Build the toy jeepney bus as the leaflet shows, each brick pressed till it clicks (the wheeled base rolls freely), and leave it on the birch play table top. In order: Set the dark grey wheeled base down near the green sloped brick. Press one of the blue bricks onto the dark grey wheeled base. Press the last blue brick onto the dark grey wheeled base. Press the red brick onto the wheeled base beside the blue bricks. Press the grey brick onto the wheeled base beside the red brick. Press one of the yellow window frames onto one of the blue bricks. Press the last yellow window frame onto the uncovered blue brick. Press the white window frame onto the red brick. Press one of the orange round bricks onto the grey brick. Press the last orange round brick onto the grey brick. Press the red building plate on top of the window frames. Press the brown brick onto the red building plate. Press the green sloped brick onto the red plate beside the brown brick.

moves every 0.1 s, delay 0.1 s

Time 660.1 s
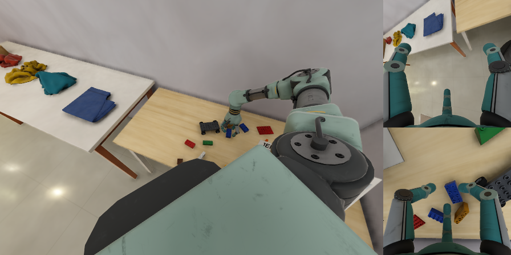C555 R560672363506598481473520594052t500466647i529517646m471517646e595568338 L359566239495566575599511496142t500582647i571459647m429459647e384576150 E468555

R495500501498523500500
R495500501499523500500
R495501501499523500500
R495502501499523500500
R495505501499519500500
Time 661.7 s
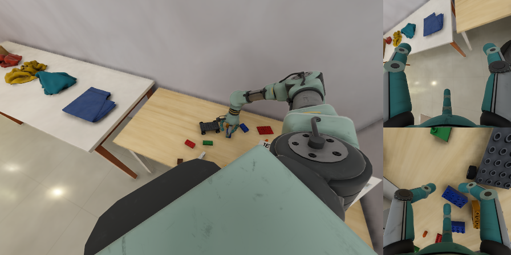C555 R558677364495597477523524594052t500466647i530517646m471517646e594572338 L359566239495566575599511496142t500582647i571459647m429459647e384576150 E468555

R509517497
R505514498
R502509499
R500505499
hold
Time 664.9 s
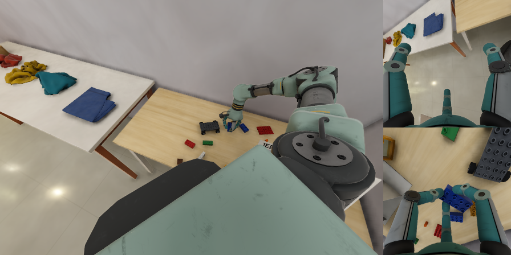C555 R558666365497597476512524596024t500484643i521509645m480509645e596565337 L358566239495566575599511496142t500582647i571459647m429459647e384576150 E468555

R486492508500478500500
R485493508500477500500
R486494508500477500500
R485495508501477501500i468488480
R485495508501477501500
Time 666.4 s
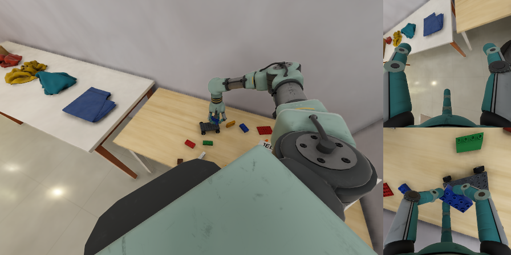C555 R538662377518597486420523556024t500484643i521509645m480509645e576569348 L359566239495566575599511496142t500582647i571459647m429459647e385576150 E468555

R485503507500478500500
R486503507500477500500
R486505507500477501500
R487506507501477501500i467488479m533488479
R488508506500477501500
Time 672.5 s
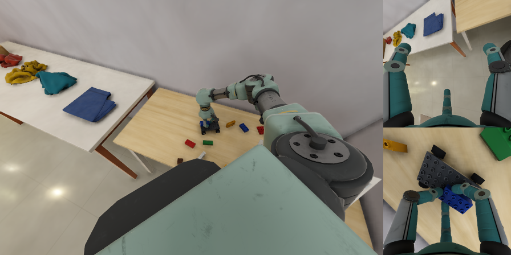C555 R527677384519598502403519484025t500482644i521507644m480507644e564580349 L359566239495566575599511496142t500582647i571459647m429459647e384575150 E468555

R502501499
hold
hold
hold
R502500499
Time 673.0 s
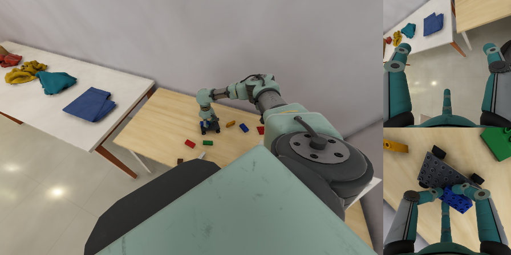C555 R527677384519598503403519484024t500483644i521507644m480507644e564580349 L359566239495566575599511496142t500582647i571459647m429459647e385576150 E468555

R502499499t500514492i476490487m523490487
R503499499t500505498i491496497m509496497
R503499499t500499500i501500500m499500500
R504499500t500498500i502501500m499501500
R504499500t500497500i502502500m498502500
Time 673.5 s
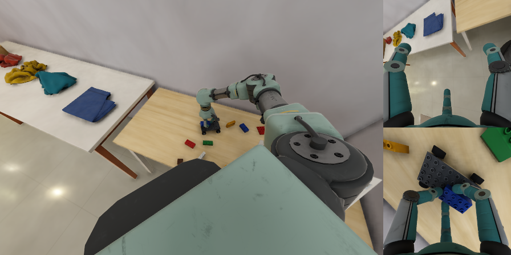C555 R528676383519598503403519484029t500480644i523508645m477508645e565579348 L359566239495566575599511496142t500582647i571459647m429459647e385576150 E468555

R504499500t500496500i503502500m498502500
Rt500494501i504504501m497504501
R502499499t500485501i510509501m490509501
Rt500486502m491508502
Ri506507501m493507501
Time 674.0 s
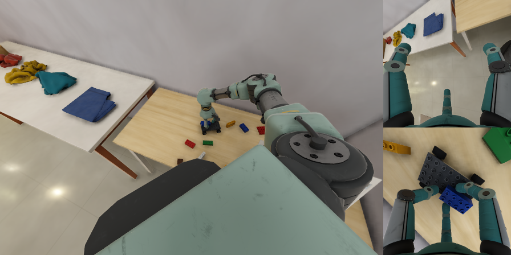C555 R529676383519598503403520484051t500467645i530515645m470515646e565579348 L359566239495566575599511496142t500582647i571459647m429459647e385576150 E468555

R501499500t500495501i505505501
Ri502503501
R501498500
R501493499
R501487499t500504500i497498500m503498500
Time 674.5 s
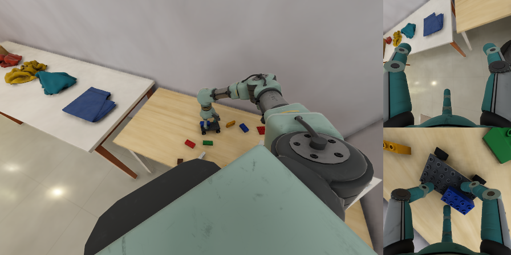C555 R529675383519598503403520484061t500462646i534520647m467519646e566579348 L359566239495566575599511496142t500582647i571459647m429459647e385576150 E468555

R501481499i496497500m504498500
R500479500500500499500t500504500
R495483498501501495500t500504500i496498500m504498500
R489489497502501490500t500504500i496498500m504498500
R483493496502501486500t500504500i496498500m504498500
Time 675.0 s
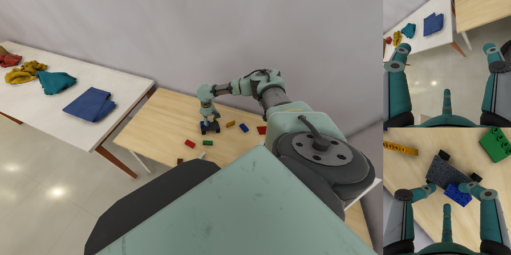C555 R527669383524597503404525485049t500468646i529516647m472516646e564575350 L359566239495566575599511496142t500582647i571459647m429459647e384576150 E468555

R483495497502501486500t500504500i496498500m504498500
R488496498502501490500t500504500i496498500m504498500
Rt500504500i496498500m504498500
Rt500504500i496498500m504498500
Rt500504500i496498500m504498500
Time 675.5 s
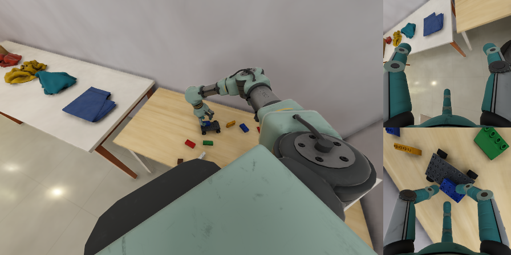C555 R523668382537593505408538487035t500475646i523513646m478513646e555576351 L359566239495566575599511496142t500582647i571459647m429459647e385576150 E468555

Rt500504500i496498500m504498500
Rt500504500i496497500m504498500
Rt500504500i496497500m504498500
Rt500504500i496497500m504498500
Rt500504500i496498500m504498500
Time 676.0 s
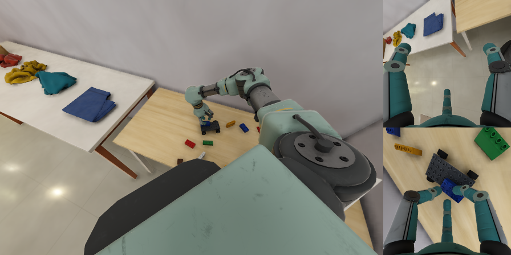C555 R523668383537593505408538487022t500481646i517510647m484510646e554576351 L359566239495566575599511496142t500582647i571459647m429459647e385576150 E468555

Rt500504500i496498500m504497500
Rt500504500i496498500m504497500
Rt500504500i496498500m504497500
R501499500t500504500i496498500m504498500
Rt500504500i495497500m504498500
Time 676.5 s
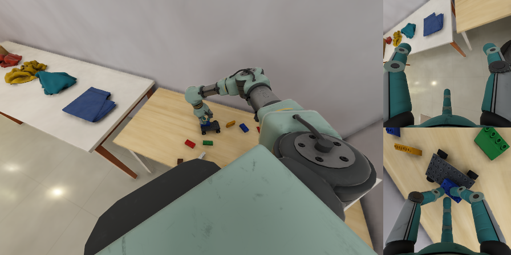C555 R523668383537593505408538487011t500487646i512507647m489507647e554576351 L359566239495566575599511496142t500582647i571459647m429459647e385576150 E468555

Rt500504500i495497500m504498500
Rt500504500i495497500m504497500
Rt500504500i495497500m504497500
Rt500504500i495497500m504497500
R501502500t500505500m504498499
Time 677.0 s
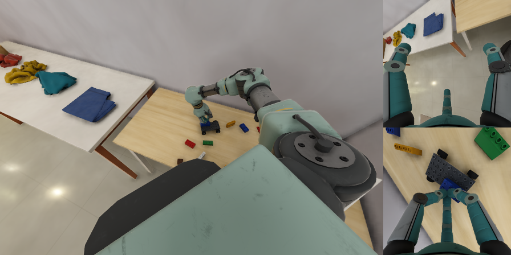C555 R523668383537593505408538487000t500492647i507504648m493504648e554576351 L359566239495566575599511496142t500582647i571459647m429459647e385576150 E468555

R501507500500499500500t500503499i495497497m505497498
R501510500t500505497i493496495m507496496
R501509499t500505497
R501508499i493496496m507496496
R501507499t500505498
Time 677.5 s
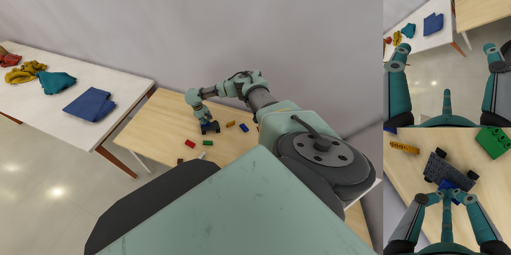C555 R523672383537593506408538486000t500492647i506503647m494503647e553578351 L359566239495566575599511496142t500582647i571459647m429459647e385576150 E468555

R501507499
R502509499
R502512499
R503514499t500505497
R503516499i493500498m506500498
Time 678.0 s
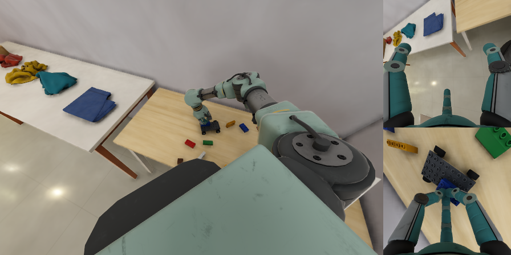C555 R523673384537593506408538486000t500490648i506500646m494500646e552580352 L359566239495566575599511496142t500582647i571459647m429459647e385576151 E468555

R503516499i494501498
R503518498m505502499
R504520498m504503500
Rt500515493i486499494m511500495
R505518497t500526485i475494483m522494485
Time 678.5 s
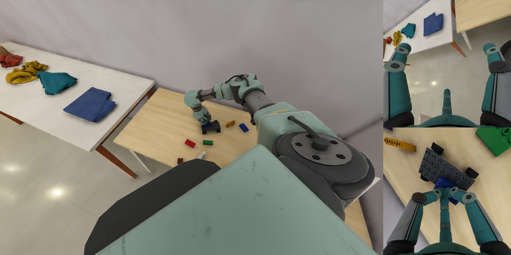C555 R522674385538592507409539486002t500487649i506495644m495495643e550581352 L359566240495566575599511496142t500582647i571459647m429459647e385576152 E468555

R505514497t500534478i467489473m530490475
R505508497
R506503497
R506499497t500533479i467488473m531489476
R506496497m531488475
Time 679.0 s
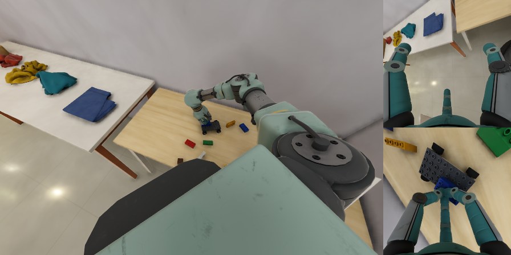C555 R523674384538592506409538486000t500489648i505497645m496497643e552580351 L359566239495566575599511496142t500582647i571459647m429459647e384575150 E468555

R505494497
R504492497i467486471
R503489498t500528482i469487475m529487477
R502486499t500530479i467485471m531486473
R502484500m531485473
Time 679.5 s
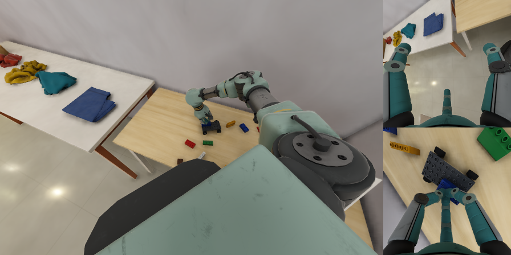C555 R524670383537593506408538486000t500491648i505499646m496499645e555578351 L359566239495566575599511496142t500582647i571459647m429459647e385576150 E468555

R501483500t500525483i472488477m526488479e502489503
R500484500t500511492i488497491m511497492e501487503
R499487499t500497498i505507500m494507501
Rt500493499i509509501m490509502
Rm490508503
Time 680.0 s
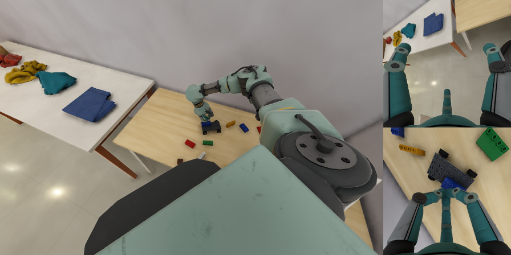C555 R524665383537593506408538486004t500488646i509504645m492504645e556573352 L359566239495566575599511496142t500582647i571459647m429459647e385576150 E468555

Rm493505502
hold
R502499500t500499500i501501500
R508494499t500491500i508505500m492505500
R518487499500498500500t500482500i515509500m485509500
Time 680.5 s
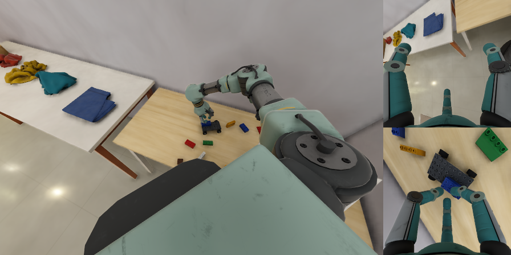C555 R525664383537593506408538486025t500479647i518510646m482510647e556573352 L359566239495566575599511496142t500582647i571459647m429459647e385576150 E468555

R534485498500496500500t500476500i521513500m479512500
R549488498500495501500t500474500i524514500m476514500
R559494497500494501500t500480500i519511500m481511500
R562499497500494501500
R562502497499493501500
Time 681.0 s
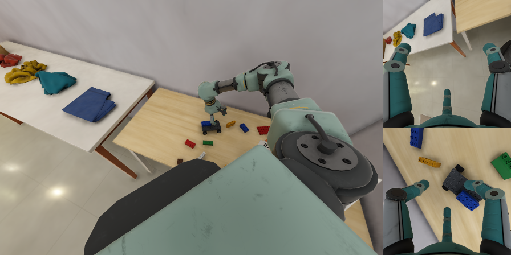C555 R544660382536593508409537479085t500449647i543525647m456525647e575568348 L359566239495566575599511496142t500582647i571459647m429459647e385576150 E468555

R562504497499493501500
R561506497500493501500
R561508497500493501500
R561509497500493501500
R561510497500494501500
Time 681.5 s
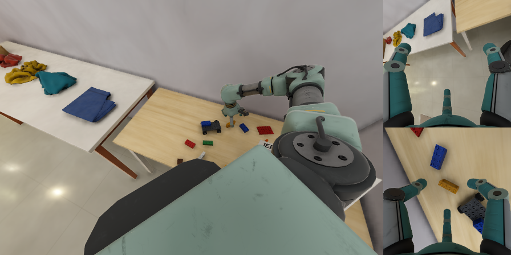C555 R573664381533594511412535468089t500447647i545526647m454526647e595567338 L359566239495566575599511496142t500582647i571459647m429459647e384576150 E468555

R560513497500494500500
R559516497500493500500
R551519497500494500500
R539522498500495501500
R524518498
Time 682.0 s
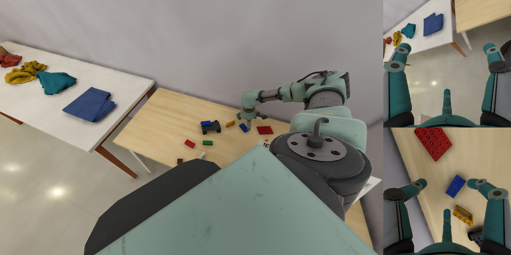C555 R594671381532594514415534461089t500447647i545526647m454526647e603567331 L358566239495566575599511496142t500582647i571459647m429459647e384576150 E468555

hold
hold
hold
hold
hold
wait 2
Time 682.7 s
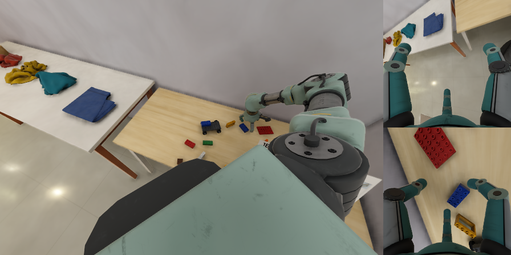C555 R597674380531594514415534460089t500447647i545526647m454526647e604568331 L358566239495566575599511496142t500582647i571459647m429459647e384576150 E468555

hold
R497507502
R494515504
R494521504501499500500
R497520502e486512508
R500513500
R500506499
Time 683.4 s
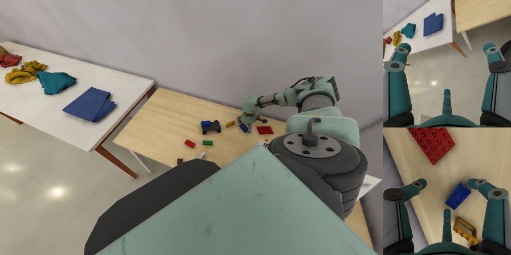C555 R595681382531594515415534460089t500447647i545526647m454526647e599572334 L358566239495566575599511496142t500582647i571459647m429459647e384576150 E468555

R501501499
hold
hold
Rt500504500i496498500m503498500
Rt500512500i490494500m510494500
Ri490494500
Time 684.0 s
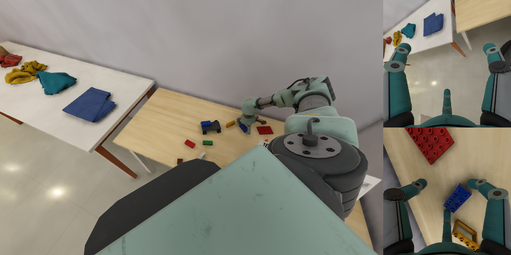C555 R595682382531594515415534460086t500449647i544525647m455526647e598573334 L358566239495566575599511496142t500582647i571459647m429459647e384576150 E468555

Rt500511500i490494500m510494500
Rt500506498i492495498m508496498
Rt500513496i480489494m520489494
Rt500521492i468484487m532483487
Rt500518494i469486488m531485488
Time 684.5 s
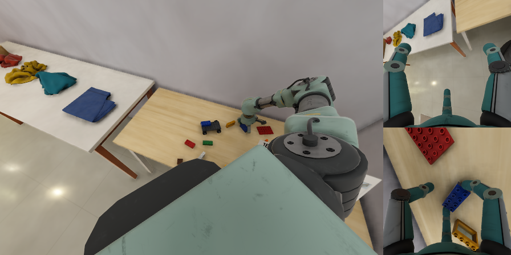C555 R595682382531594515415534460060t500467644i537516646m463517646e598573334 L358566239495566575599511496142t500582647i571459647m429459647e384576150 E468555

Rt500491503i497503501m504502501
R500496499i497507502m504507502
R500492499i497509502m505508502
R500481499i495505501m506505501
R501471499i492505500m508504500
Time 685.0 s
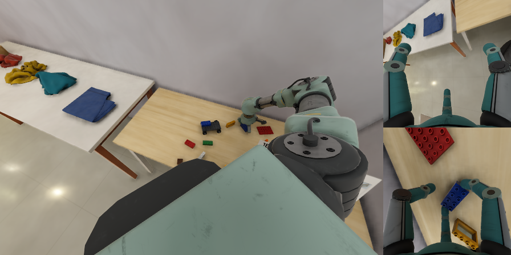C555 R595681382531594515415534460064t500463646i538518647m462518648e600571333 L358566239495566575599511496142t500582647i571459647m429459647e384576150 E468555

R501464499i491504500m510504499
R501464499i490503499m511502498
R500474499i489500498
Ri488499497m512499497
R500496500i487497497m513497497
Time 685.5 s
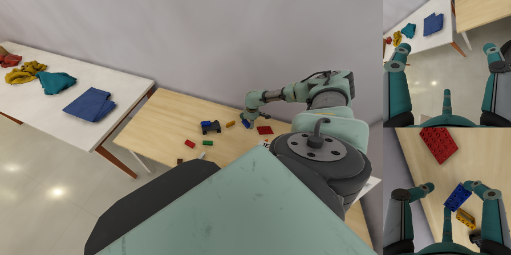C555 R595668382531594515415534460067t500463646i538523648m463523648e605564330 L358566239495566575599511496142t500582647i571459647m429459647e384576150 E468555

Ri486497497
Ri485496497m514496497
Ri484495497m515496497
Ri483495496m516495496
Ri483495496m517495496
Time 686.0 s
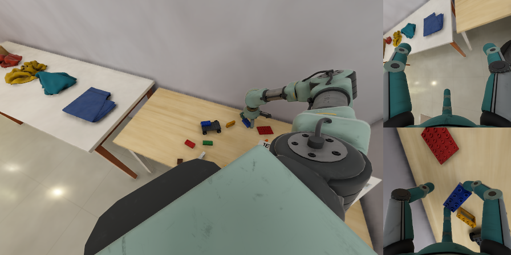C555 R595668382531594515415534460066t500463646i537521647m463521647e605564330 L358566239495566575599511496142t500582647i571459647m429459647e384576150 E468555

Ri482495496m518495496
Ri481495496m519496496
Ri480495496
R497497500500499500500i479495495m520496495
R487492503500495500500m521495495
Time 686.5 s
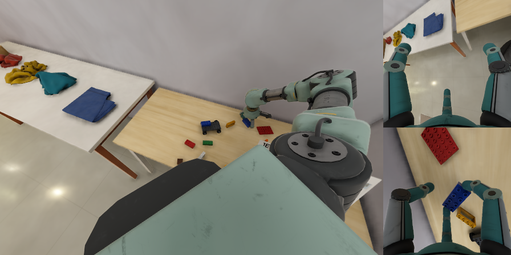C555 R595668382531594515415534460065t500463646i537519647m463520647e605564330 L358566239495566575599511496142t500582647i571459647m429459647e384576150 E468555

R476487505500489500500i478495495m522495495
R466485507500483500500i477495495m523495495
R460485506500479500500i476496494
R456486505500478500500i476496494m524495494
R455488504500477500500i475496494m525496494
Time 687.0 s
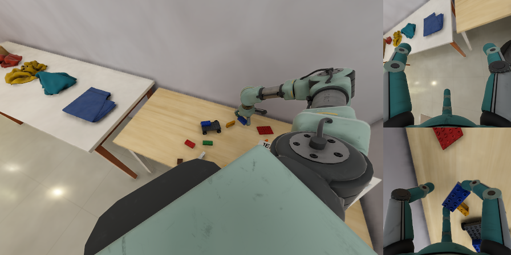C555 R582663385527594521426534443064t500463646i537519647m463519647e603564332 L358566239495566575599511496142t500582647i571459647m429459647e384576150 E468555

R454489503499477500500i474496494m526496494
R453490502499476500500i474496493
R452490501500476500500i473496493m527495493
R451491500500476500500i472496493m528495493e483501513
R450491498500477500500i471496492m529495492e481501514
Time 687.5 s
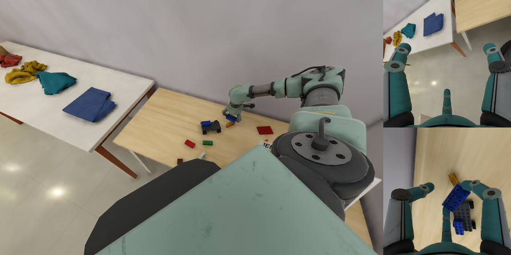C555 R559659386517594529454534418064t500463646i537519647m463519647e598565336 L359566239495566575599511496142t500582647i571459647m429459647e384576150 E468555

R449493496500477500500m530495492e480501514
R448494494500477500500i470496492
R447497492500476500500i469496491m531495491
R448500488500476500500
R452508483500477500500i468496491m532495491
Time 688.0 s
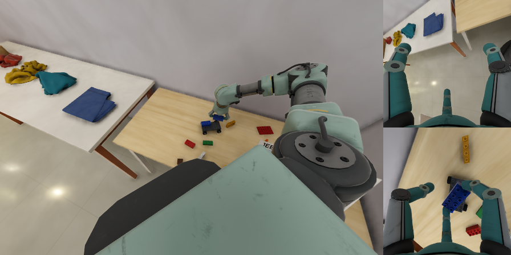C555 R536657384506594533486534407064t500463646i537519647m463519647e589566342 L359566239495566575599511496142t500582647i571459647m429459647e384576150 E468555

R461521479500477501500m533495491
R473532480500479501500i467496490m533495490
R488537488500482501500i466496490m534495490
R498532497501488500500i465496489m535495489
R502520501501493500500
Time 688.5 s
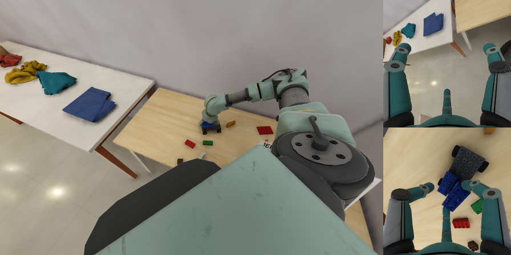C555 R524669378496594534513534407064t500463646i537519647m464519647e583574344 L359566239495566575599511496142t500582647i571459647m429459647e385576150 E468555

Ri464496489m536495489
Ri463496488m536495488
Rm537495488
Ri462495487m538495487
R501499500499500500500
R502501503496501500500i461495487m539495487
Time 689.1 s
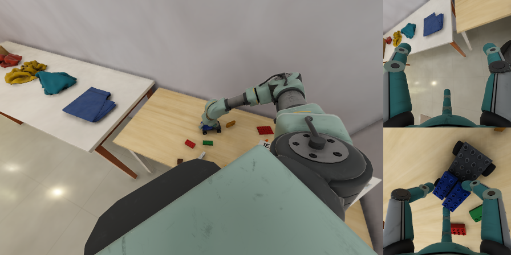C555 R524672378495594534516535408064t500463646i536520647m463519647e582575343 L359566239495566575599511496142t500582647i571459647m429459647e385576150 E468555

R502502505495501500500i461494486m540495486
R501503504i460494486
R501503501m541494485
R501502499i459494485m541494485
R501502499
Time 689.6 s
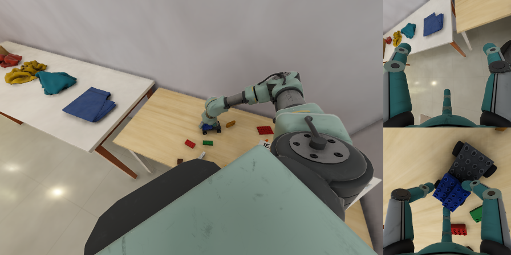C555 R525673379496595530515530406064t500463646i536520647m464519647e581575344 L359566239495566575599511496142t500582647i571459647m429459647e385576150 E468555

R501502499i458494484m542494484
Rm543494484
Ri457493483m543494483
Rm544494483
Ri456493483
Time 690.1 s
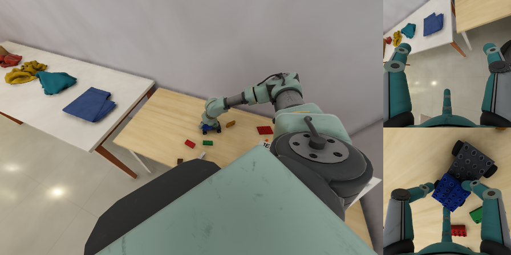C555 R525674379496595530515530406064t500463646i536519647m464519647e581575344 L359566239495566575599511496142t500582647i571459647m429459647e385576150 E468555

Rm544494482
hold
R501501499i456494482
R501503499
R501506499
R501508499m545495482
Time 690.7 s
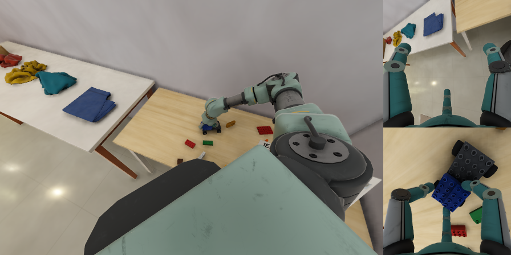C555 R524674380496595530515530406063t500463646i536519647m464519647e580576344 L359566239495566575599511496142t500582647i571459647m429459647e385576150 E468555

R501510499i455495482
R502512500
R502513500m545496482
hold
R503509500i455496482
